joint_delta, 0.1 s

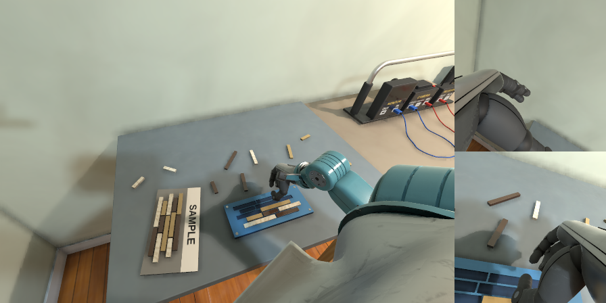R joints -30 25 29 134 31 -73 48, 300 -396 897, 12 35 -93, 73 -66 -15, 11, tips 18 28 106, 17 65 108, 7 44 74. L joints 97 28 -27 108 68 -103 107, 461 95 1454, 22 -83 -51, -94 -32 11, 96, tips 15 12 123, 21 -106 124, 4 -106 125. Torso joints 370. Base. Head -41 44. Camera 110 -53 1429, 54 -47 -70, -65 -76 0

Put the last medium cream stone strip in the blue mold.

R552472481504412451576501t500500500i500500499m500500500 B500500500 E500500
